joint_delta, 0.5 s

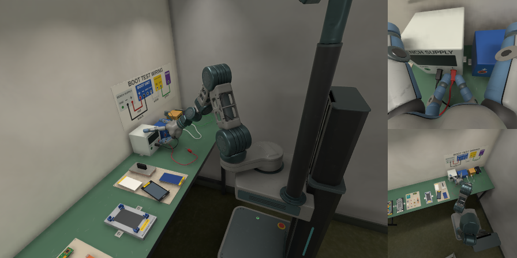R joints -39 78 19 131 -40 -7 100, 639 18 62, 77 20 -60, -33 -68 -65, 128, tips 0 -126 136, 126 0 136, 0 21 160, -16 0 160. Torso joints 540. Base. Camera 7 752 635, 42 -76 -49, -89 -44 -9

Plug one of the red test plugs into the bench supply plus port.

R500504494506499503498485t500500500i500500500m500487494r513500494 B500500500
